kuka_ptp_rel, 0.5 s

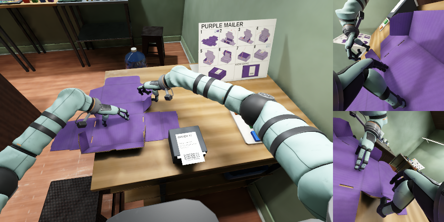R joints 66 30 -60 61 109 -44 -21, 607 -18 879, 4 25 -97, 53 82 24, 27, tips 14 12 90, 13 67 91, 5 36 63. L joints 45 34 -34 76 100 -80 -29, 530 130 833, 2 -3 -100, -22 98 -3, 81, tips 13 9 103, 17 -89 104, 3 -90 105. Torso joints 267. Base. Head -10 46. Camera 120 -15 1388, 61 -12 -78, -17 -99 2

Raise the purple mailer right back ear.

R: PTP_REL {A1 3.56, A2 -3.08, A3 -3.64, A4 0.20, A5 -5.20, A6 5.09, A7 4.49}
R: GRIP(26.7)
R: SET_thumb({thumb_x -0.3, thumb_y -1.3, thumb_z -0.3})
L: PTP_REL {A1 0.07, A2 0.00, A3 -0.03, A4 0.06, A5 -0.03, A6 -0.03, A7 0.13}
L: SET_middle({middle_x 0.7, middle_y -1.2, middle_z 0.3})
